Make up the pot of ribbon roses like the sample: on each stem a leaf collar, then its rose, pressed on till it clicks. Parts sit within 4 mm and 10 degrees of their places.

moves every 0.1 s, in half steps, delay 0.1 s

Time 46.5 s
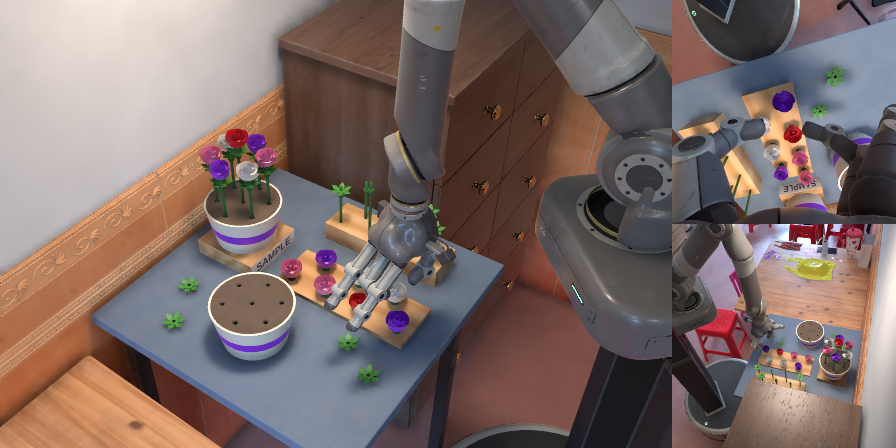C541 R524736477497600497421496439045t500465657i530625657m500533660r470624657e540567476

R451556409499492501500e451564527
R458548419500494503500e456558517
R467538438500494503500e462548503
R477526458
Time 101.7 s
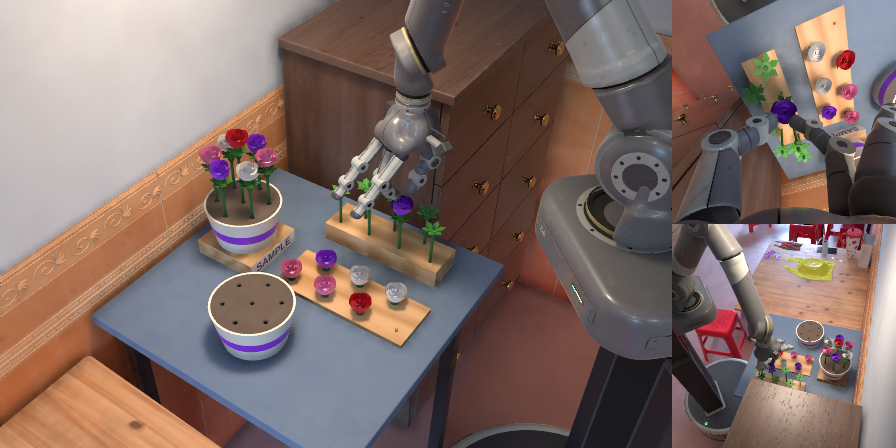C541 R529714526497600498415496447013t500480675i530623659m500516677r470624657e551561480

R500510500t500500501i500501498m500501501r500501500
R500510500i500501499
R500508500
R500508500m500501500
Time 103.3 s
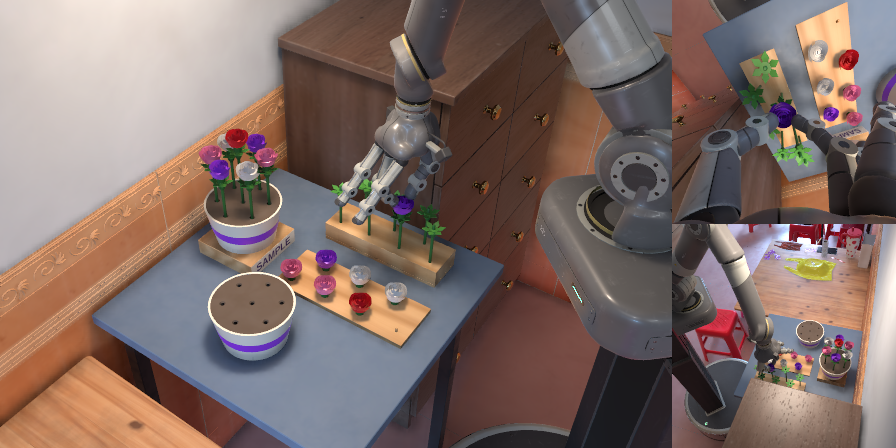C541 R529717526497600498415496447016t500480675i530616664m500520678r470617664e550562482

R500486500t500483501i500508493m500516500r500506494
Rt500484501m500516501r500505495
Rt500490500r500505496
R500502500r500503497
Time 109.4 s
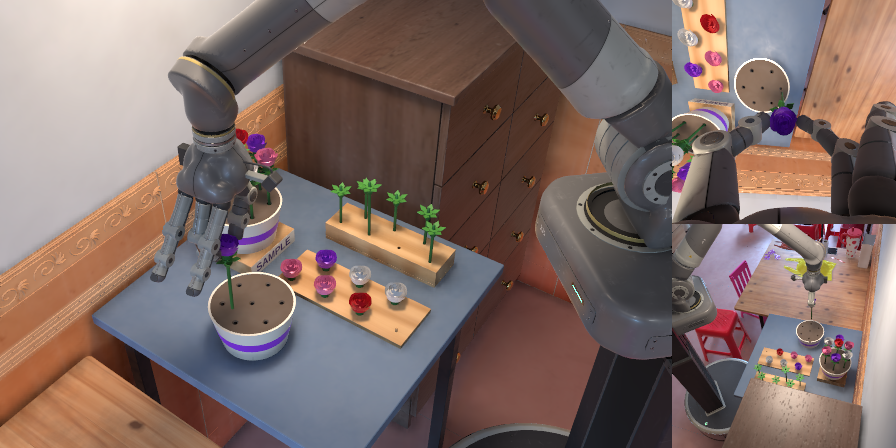C541 R455694467498600496453496412034t500470676i530617663m500527678r470620661e532567446

R496536501502500496500
R499534499
R500526500
R500518500
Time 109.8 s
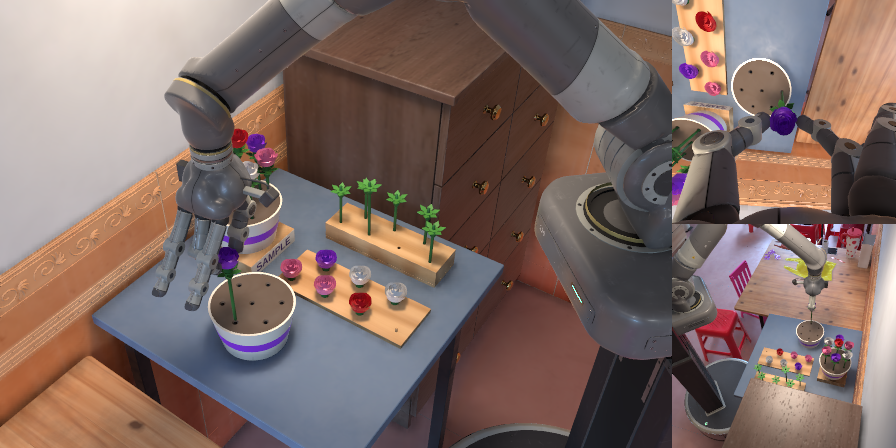C541 R454702467501600497453497412034t500470676i530622660m500527678r470620661e528571446

R500514500
R500508500
R500502500
hold
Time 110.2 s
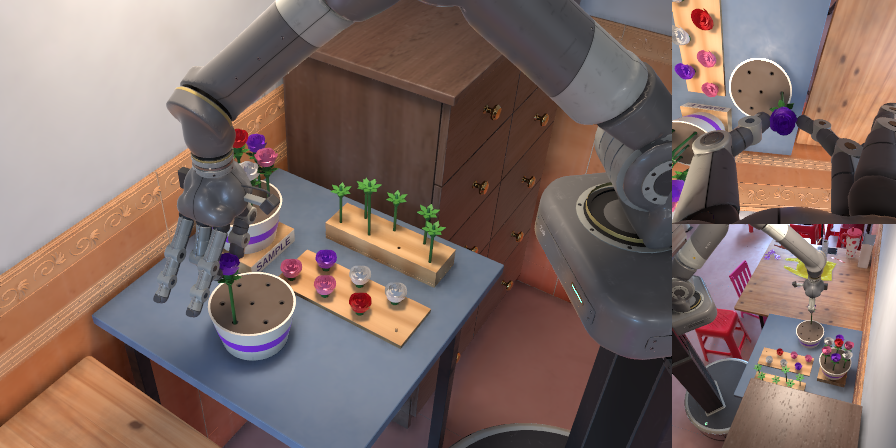C541 R454704467500600497453497412034t500470676i530622660m500527678r470620661e527572446

hold
R500506500
R501514501499500501500
R501524501
R500528500499500501500
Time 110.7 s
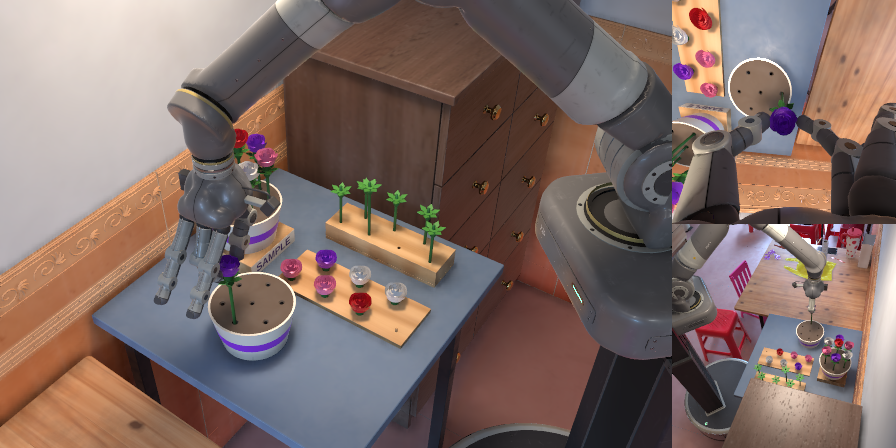C541 R454706467500600496453497412034t500470676i530622660m500527678r470620661e526573447

R499524499
R500516500
hold
Ri500501499m500499500
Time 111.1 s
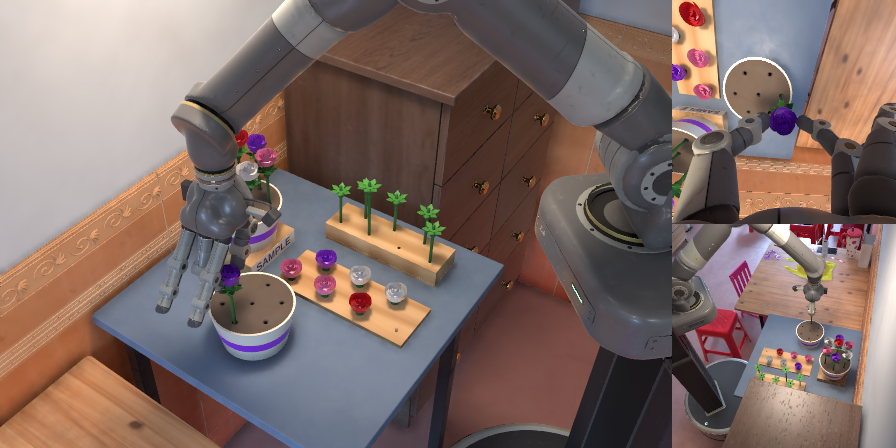C541 R454711467499600496453496412034t500470676i530622660m500527678r470620661e524575448

R500500500m500499500r500501499
Rt500499500i500501500m500501500r500501500
Rt500497500m500502500
Rt500496500i500501499m500504500
Rt500495500m500505500r500500501
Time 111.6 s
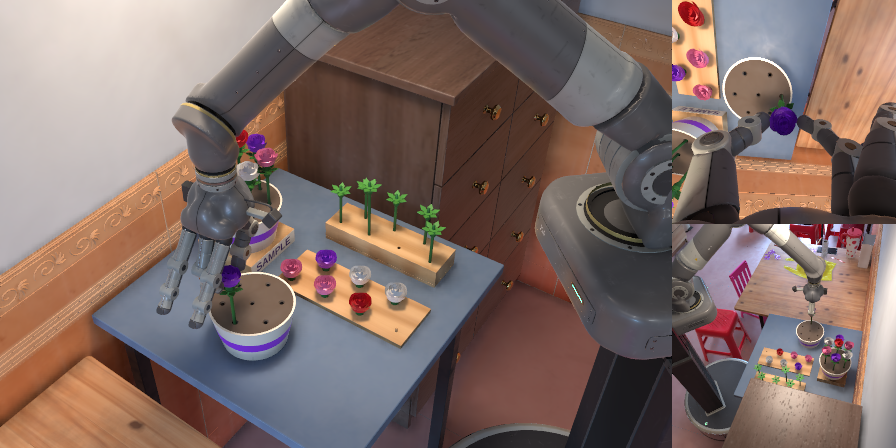C541 R454711467499600496453496412036t500469676i530621660m500529678r470620661e524575448

Rt500494500i500502498m500506500r500502498
Ri500504497r500503498
Ri500505496r500503497
Rr500505496
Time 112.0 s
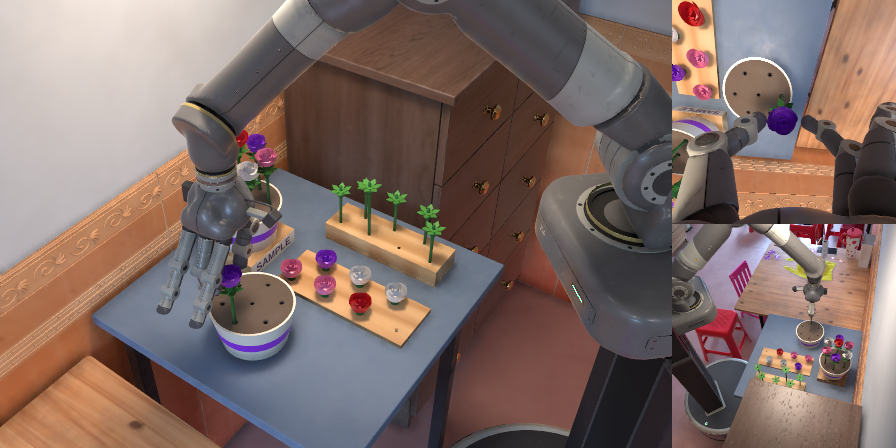C541 R454711467499600496453496412048t500463676i530621661m500535678r470619662e524575448

Rm500501500r500505496
hold
Ri500502498
hold
Rr500502498
R500498500
R500488500i500503497
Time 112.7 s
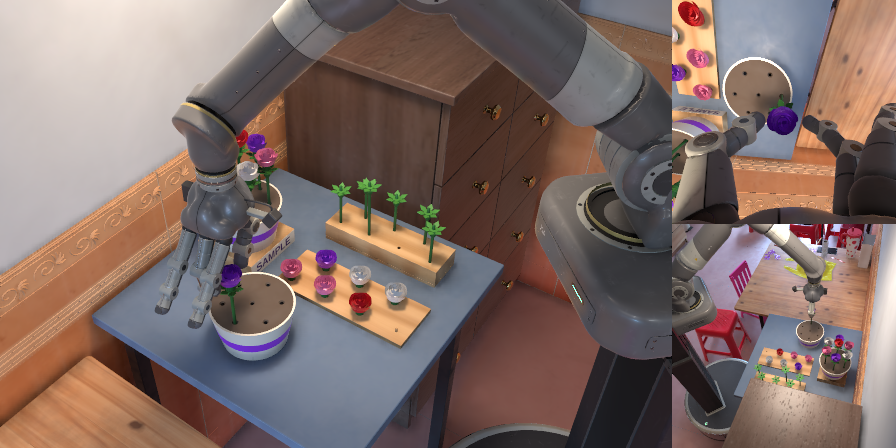C541 R454711467499600496453496412051t500462676i530623659m500536678r470623659e524575448

R500474500
R503450500r500503497
R508430506
R536432527500504500500e544456500
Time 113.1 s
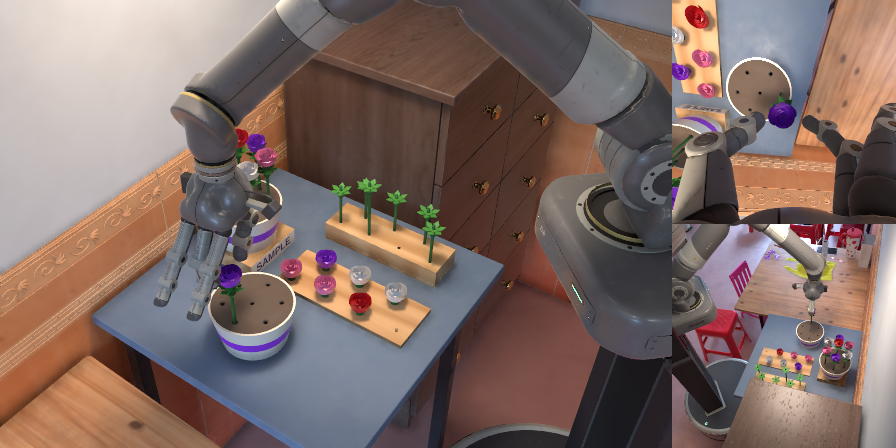C541 R454705467499600496453496412051t500462676i530622659m500536678r470623659e527572448

R565452546500506500500m500499500e549454509
R583490560500508500500e542464521
R591526568500508500500e529480531
R594542571499508499500
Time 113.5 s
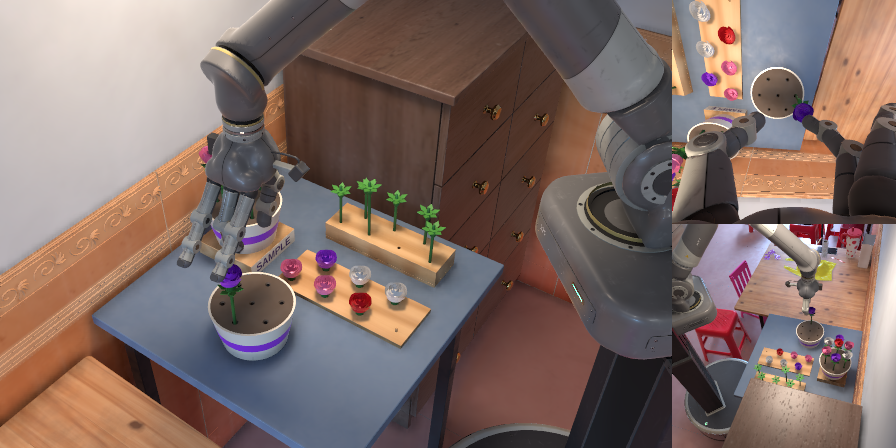C541 R467695476498600496449496414050t500462676i530622659m500536678r470622659e537562450

R594540568501510499500
R594540568501510499500
R591544566500508500500
R585558563501506501500
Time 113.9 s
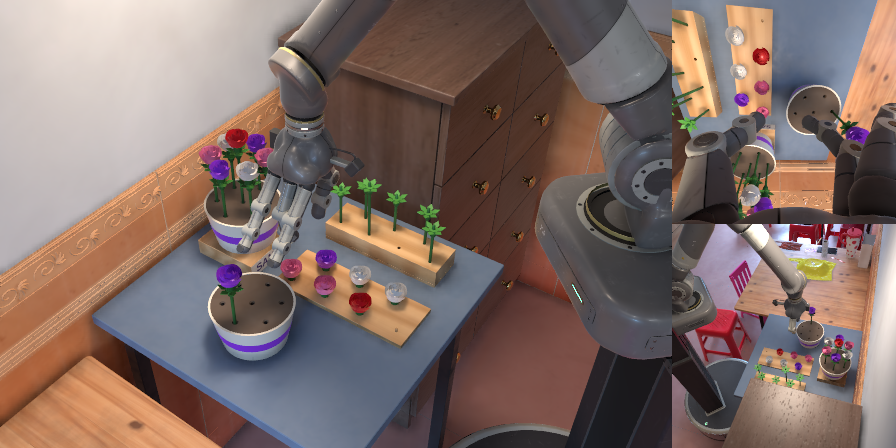C541 R488704492498600496443496418050t500462676i530622659m500535678r470622659e542560459

R579572558503506500500
R565588546501506499500
R548598534500506500500
R529594522
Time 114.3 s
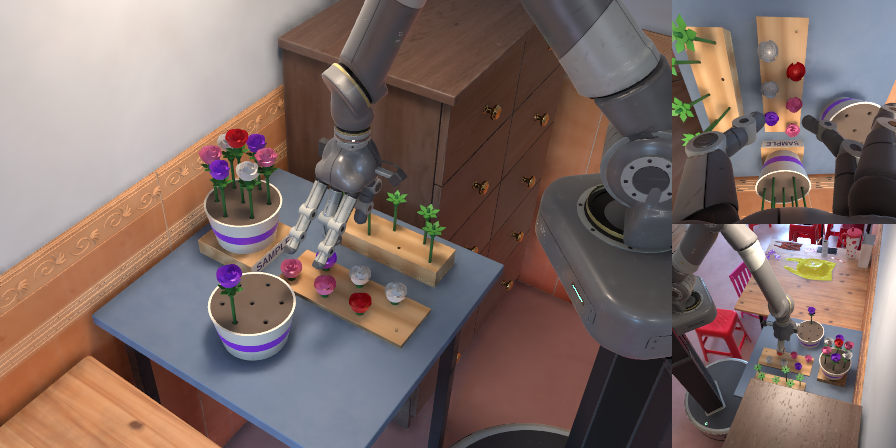C541 R505720505498600497440496420050t500462676i530622659m500535678r470622659e540565472

R517580512
R507554504
R501532501
R500514500
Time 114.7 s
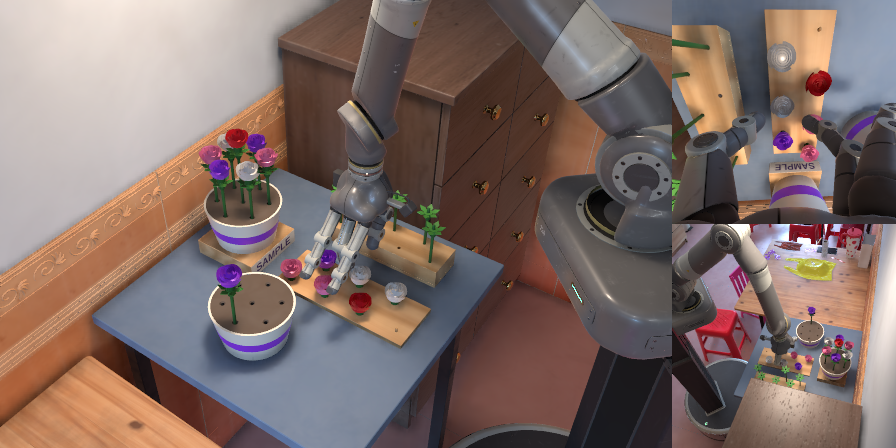C541 R509738508498600496438496421050t500462676i530622659m500535678r470622659e534576485

hold
hold
R501510499
R499522499
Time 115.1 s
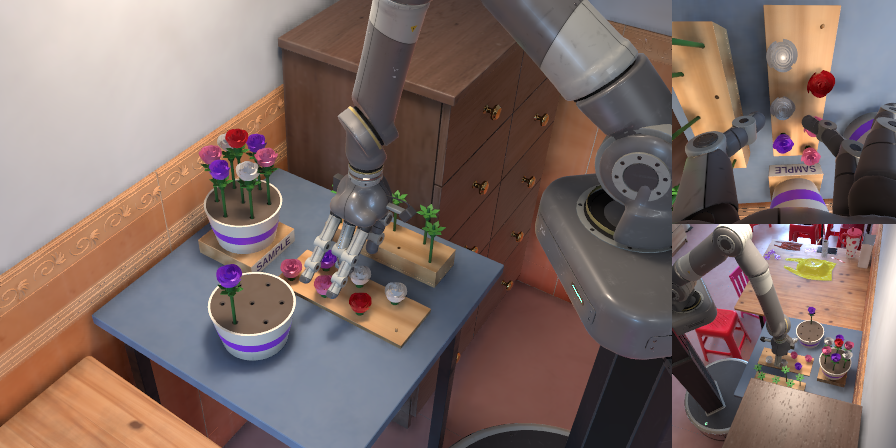C541 R509740508497600497438496421050t500462676i530622659m500535678r470622659e534578486

R499536499
R499542499
R500536500
R500524500
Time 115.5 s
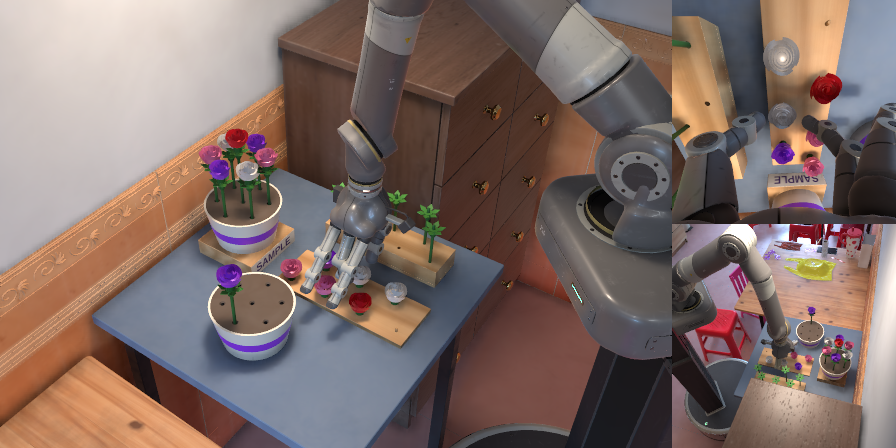C541 R509747508498600497438496421050t500462676i530622659m500535678r470622659e531583490

R500512500
hold
hold
Rt500504500i500502498m500496500r500502498
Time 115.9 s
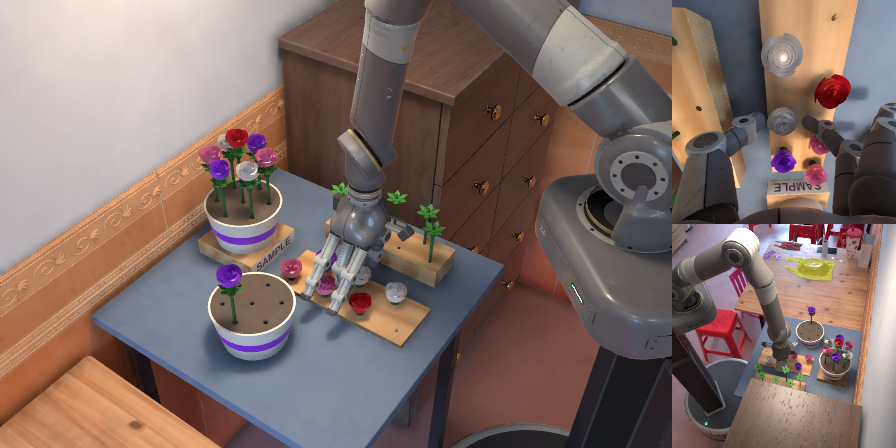C541 R509751508497600497438496421050t500462676i530622659m500535678r470622659e530586492

Rt500505500m500495500
Rt500505500m500495500
Rt500505500i500503497m500496500r500503497
Rt500503499i500503498m500496499r500503498
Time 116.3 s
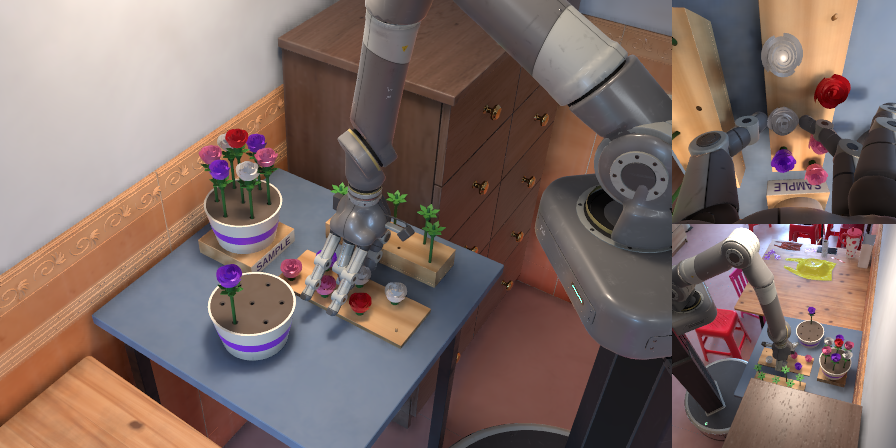C541 R509751508497600497438496421041t500466676i530621660m500530678r470621660e530586492

Rt500505499i500499500m500491498r500499500
Rt500507498i500495504m500488497r500495504
Ri500492506r500492506
Rt500508498i500492506m500489497r500492506
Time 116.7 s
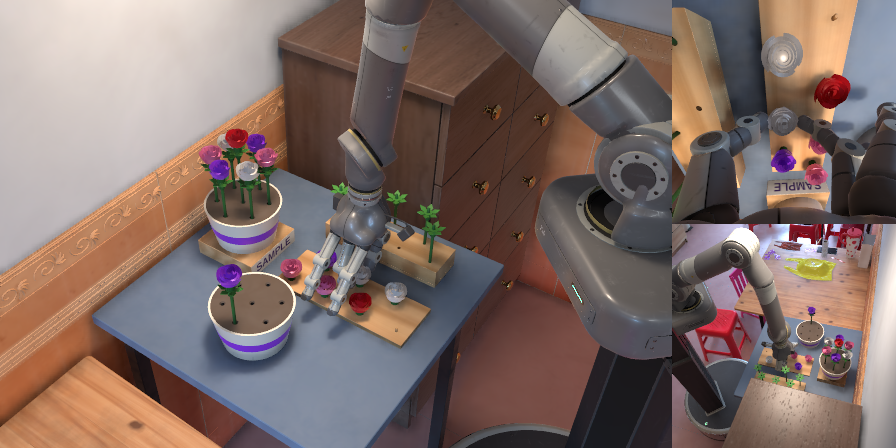C541 R509750508497600497438496421036t500468676i530619662m500528678r470619662e530586492

Rt500508498i500492506r500492506
Ri500492505r500492505
R500498500i500492505r500492505
R500490500i500492505r500492505e496492487
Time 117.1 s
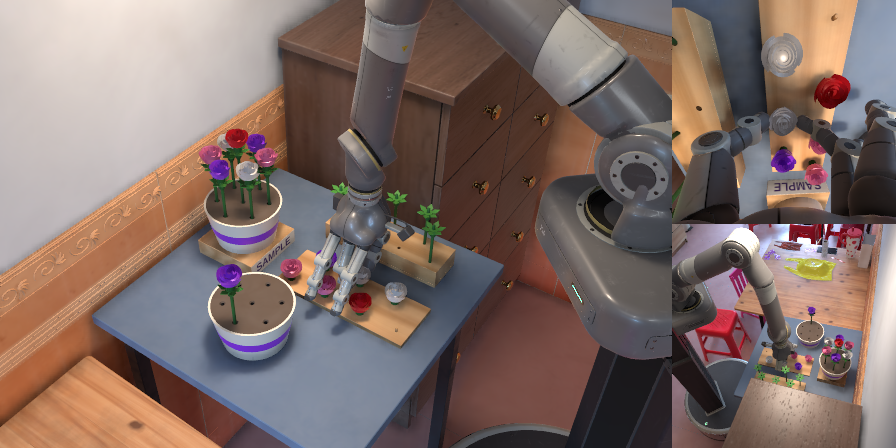C541 R509750508497600497438496421033t500470675i530609669m500526677r470609669e530586492

R500478500t500506499i500492505m500492498r500492505e501482480
R500456500500502500500t500504499i500492504m500494498r500492504
R504436504500506500500t500503500i500496502m500495499r500496502
R509416513500518500500t500502500i500500499m500497500r500500499
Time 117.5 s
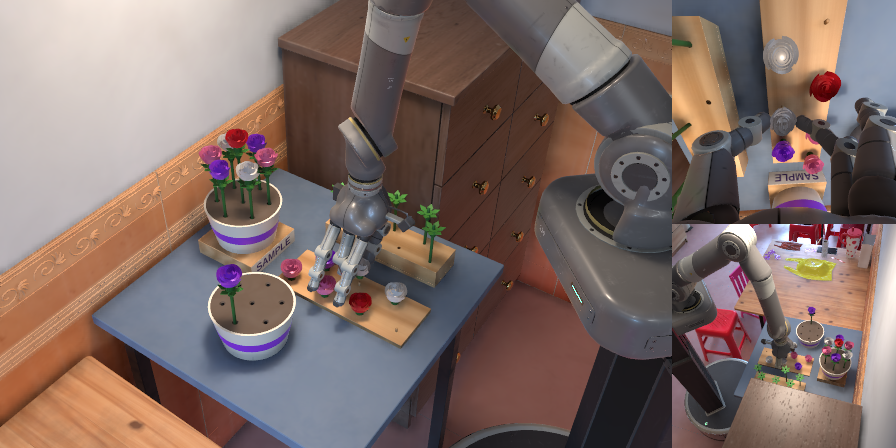C541 R509743508497600497437495422032t500471675i530599675m500526677r470599675e531582488

R515408522499534499500t500501500i500506497m500499500r500506497
R519418532499548499500i500509495r500509495
R524436538500556497500t500499500i500511494m500499500r500511494
R524446540501558499500i500510494m500499500r500510494
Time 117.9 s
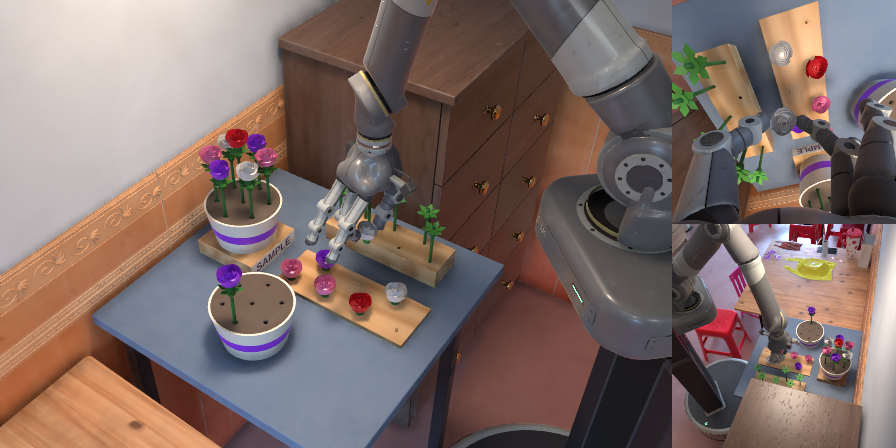C541 R513725514496600498418495443033t500470675i530605671m500526678r470605671e540568479

R523448542500558500500i500509494m500501500r500509494
R525446542499560499500t500501500i500507495m500499500r500507495
R525446542499560499500i500505496r500505496e507484469
R524448540500558500500i500504497m500499500r500504497
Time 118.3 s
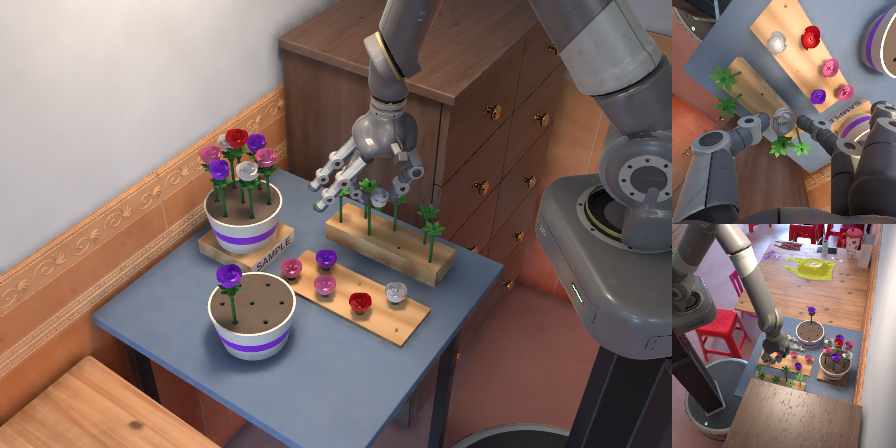C541 R518712523496600499401495487034t500470676i530616664m500527678r470616664e544563473

R523448539501558499500i500503497r500503497
R524448540500558497500i500503498r500503498
R524452540499556499500
R523476539500556500500i500501499r500501499
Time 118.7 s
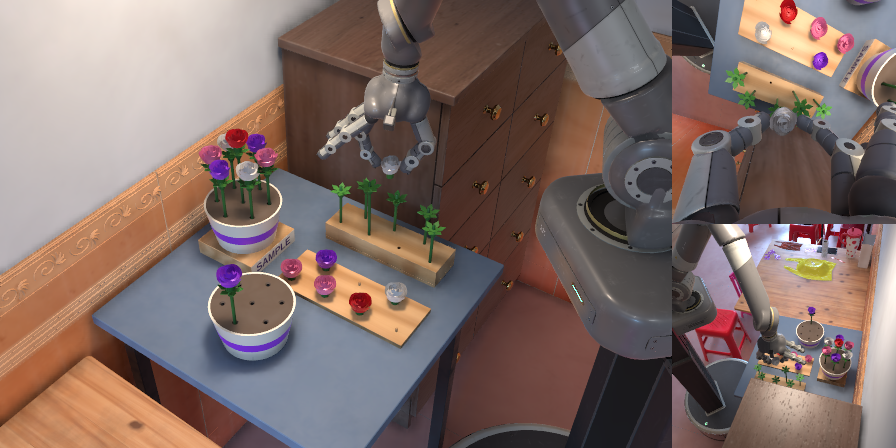C541 R523701532496600501405496532034t500470676i530621661m500527678r470621661e546559468

R523506536501552499500i500501499r500501499
R515538525501536499500i500502498r500502498
R507558513500518500500
R504550504
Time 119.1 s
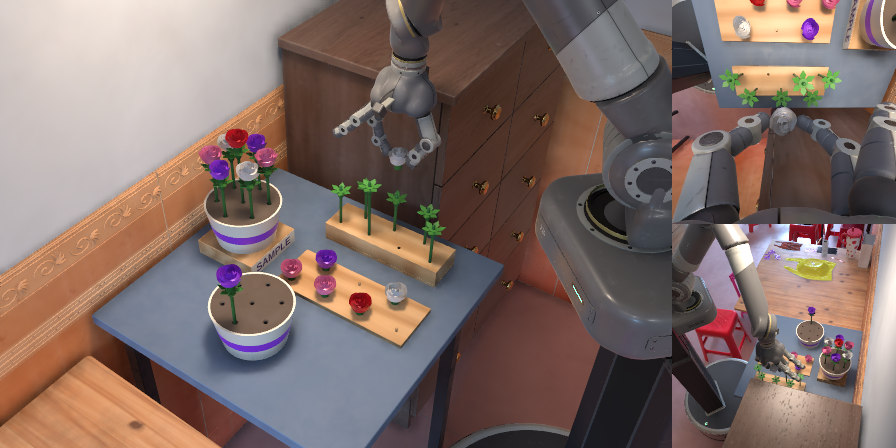C541 R527704539497600503421496561034t500470676i530619662m500527678r470619662e542562469

R501530501
R501512499
hold
hold
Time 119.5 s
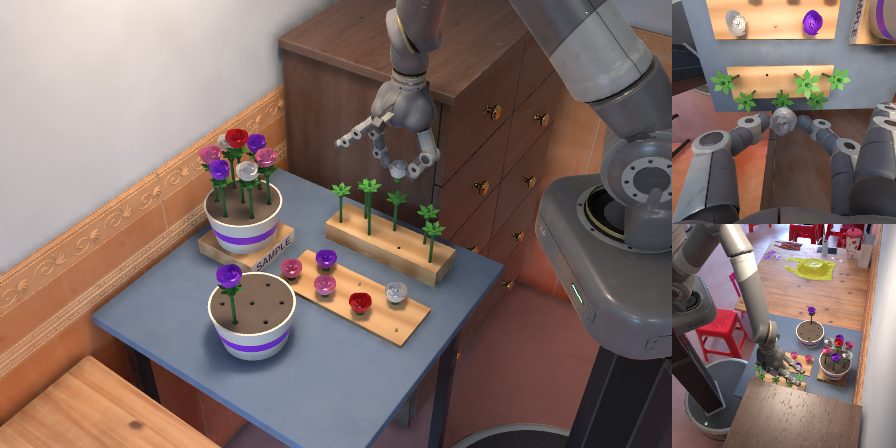C541 R528710539497600502421496562034t500470676i530619662m500527678r470619662e539566474

R500506500
R499516499
R497528500
R499534501e481522512
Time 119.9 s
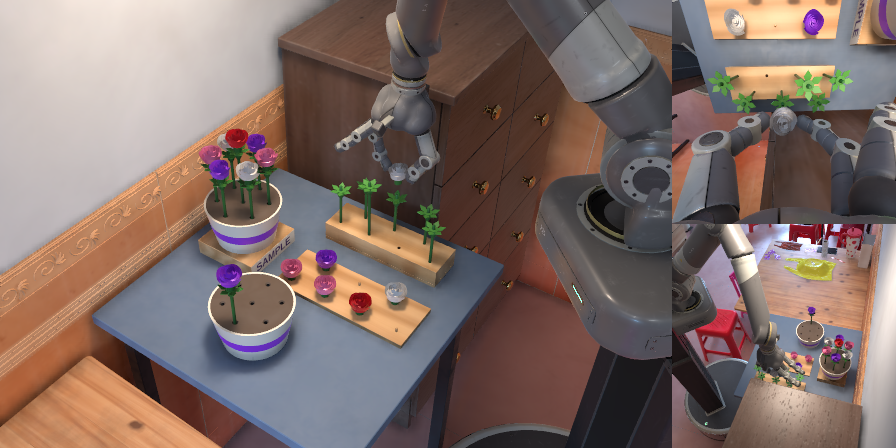C541 R528713539497600503421496562034t500470676i530619662m500527678r470619662e539567474

R500528500e484518509
R500518500e493510510
R501510499e498504507
hold
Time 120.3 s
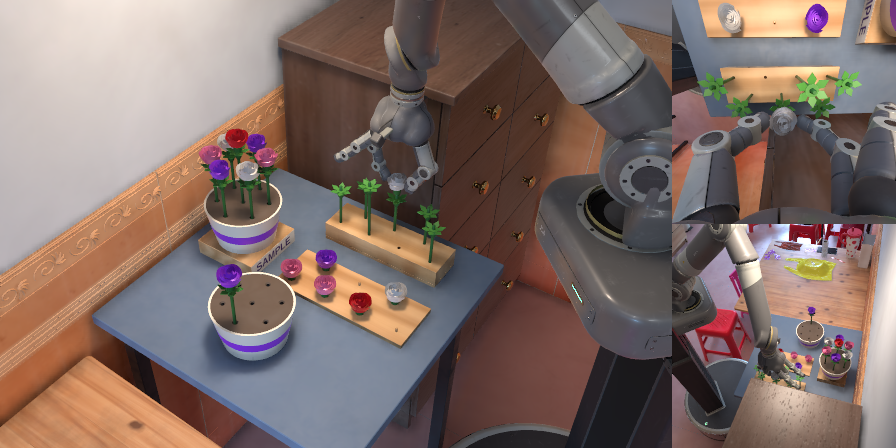C541 R528718539497600503421496562034t500470676i530619662m500527678r470619662e536571477

R500502500
R500504500
R500506500
R500508500
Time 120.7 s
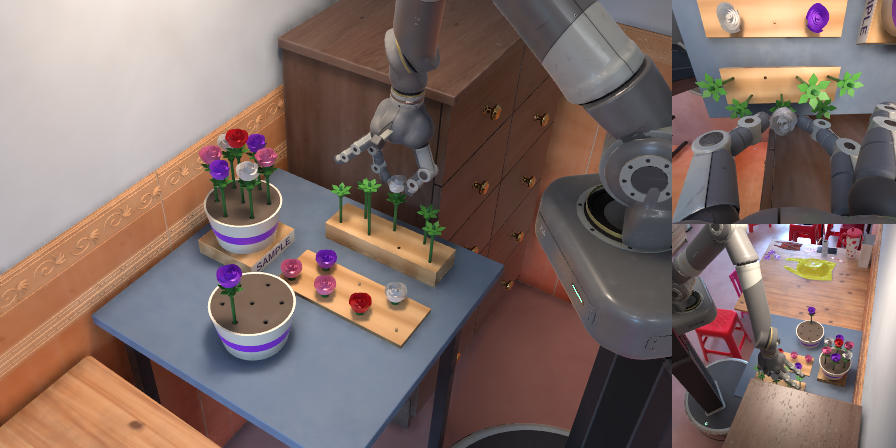C541 R528719539497600503421496562034t500470676i530619662m500527678r470619662e535571478

R500508500
R500506500
hold
hold
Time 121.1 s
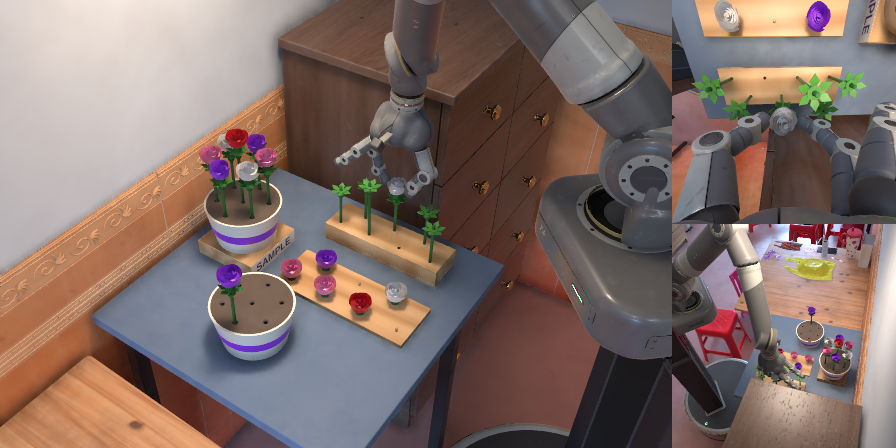C541 R527721539497600503421496562034t500470676i530619662m500527678r470619662e535572479

hold
R500502500
R500504500i500503497m500499500r500503497
Rt500501500i500501499m500499500r500501499
Rt500499500i500501500m500501500r500501500
Rt500497500m500502500
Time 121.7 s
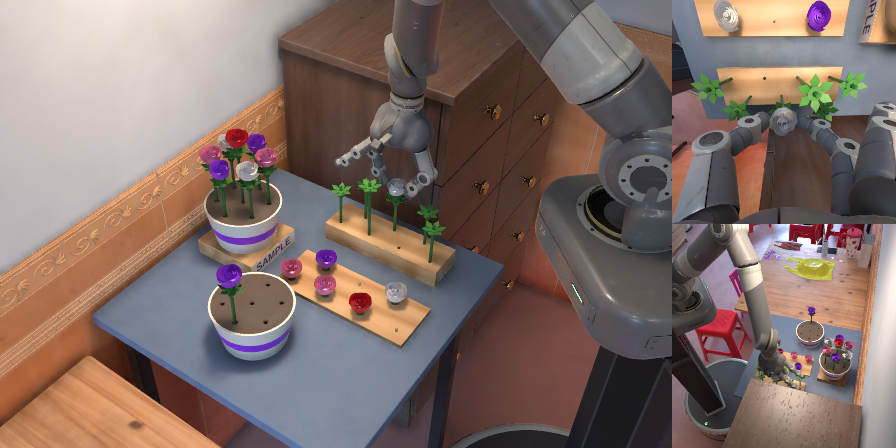C541 R527721539497600503421496562035t500470676i530618663m500527678r470618663e535573479

Rt500496500m500504500
Rt500495500i500501500m500505500r500501500
Ri500503497m500505500r500503497
Ri500504497r500504497
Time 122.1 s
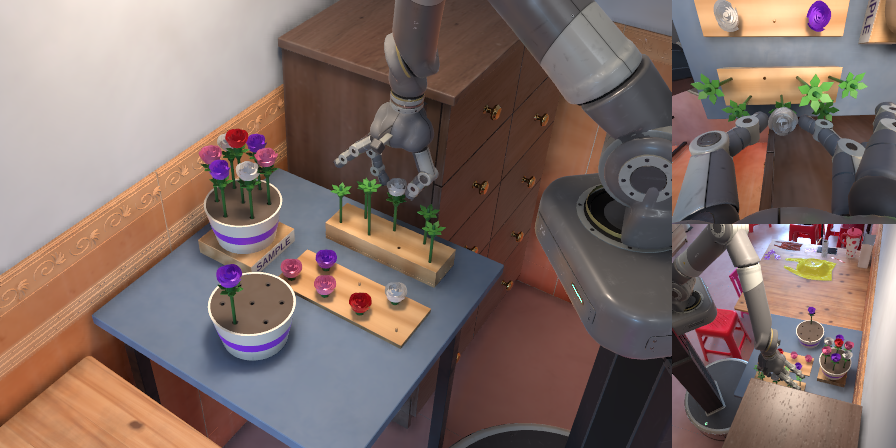C541 R527721539497600503421496562042t500466676i530619662m500531678r470619662e535573479

Ri500504496r500504496
Rt500499500i500505496r500505496
R499498499i500505496r500505496
R499486499
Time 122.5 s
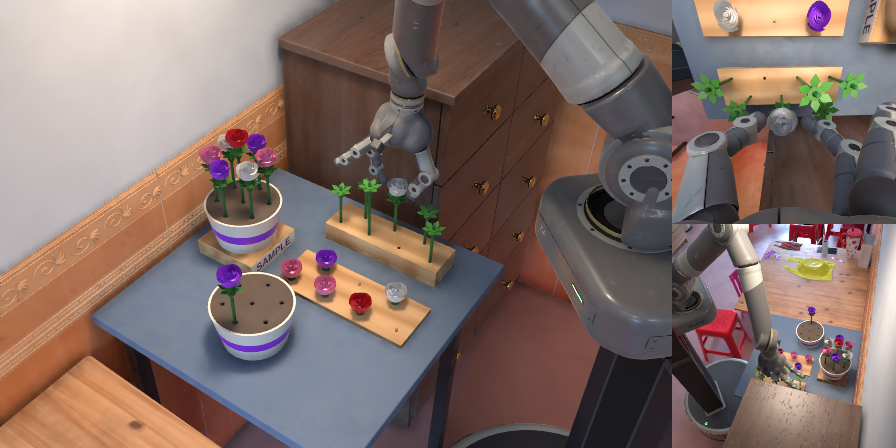C541 R527721539497600503421496562047t500464676i530621661m500534678r470621661e535573479

R500474500t500504500i500503497m500496500r500503497
R500470500t500503500i500501499m500495499r500501499
R500470500t500503500i500501499m500497500r500501499
R500482500t500502499i500499500m500496499r500499500
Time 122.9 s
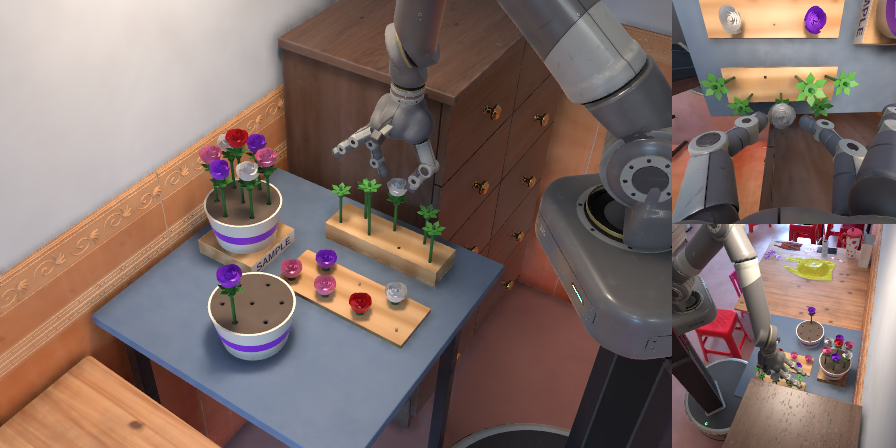C541 R527716539496600503421495562042t500466676i530624657m500531678r470624657e536570476

Rt500501500i500500499m500500501r500500499
Ri500501499m500501500r500501499
Rt500503500m500497500
Rt500511500m500487500
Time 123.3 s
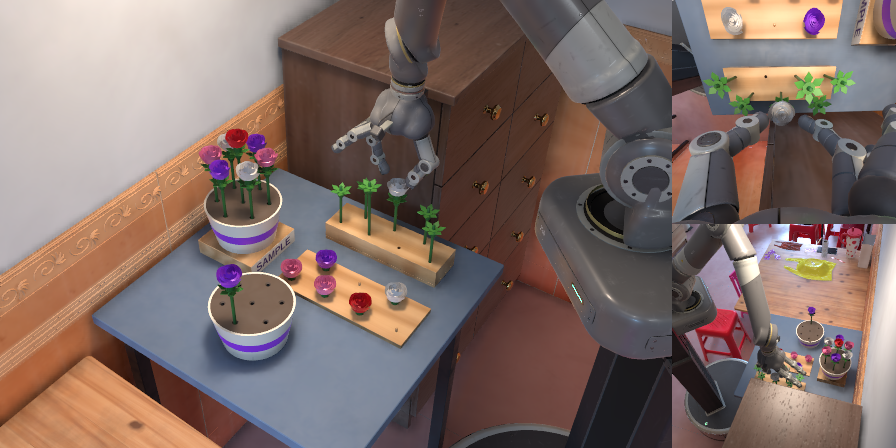C541 R527714539497600503421496562040t500467676i530625656m500530678r470625656e537569475

Rt500511500m500488500
Rt500501500m500499499
Rt500504499i500497503m500494498r500497503
Rt500503500i500500501m500497500r500500501
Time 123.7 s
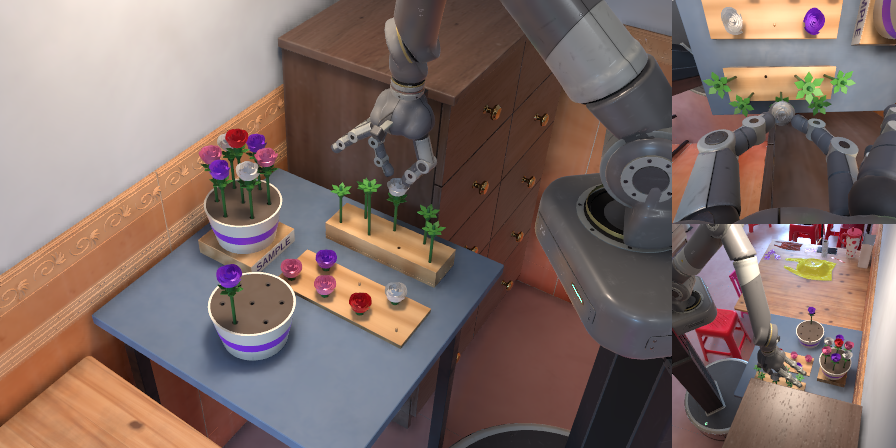C541 R527714539497600503421496562023t500475676i530625656m500521678r470625657e537569475

Rm500497501
Rt500504501
Rt500502500m500497499
Rt500502500m500499500
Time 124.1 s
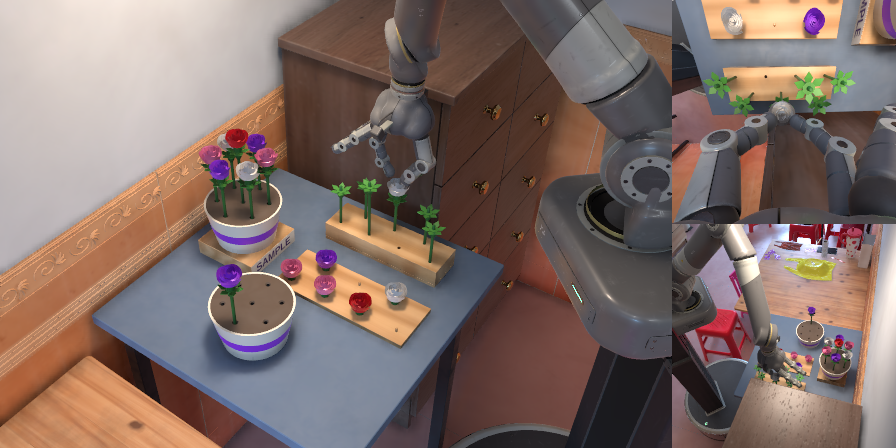C541 R527714539497600503421496562016t500479676i530624658m500518678r470624658e537569475

hold
R500506500m500501500
R500510500m500501500
R500512500
R500510500
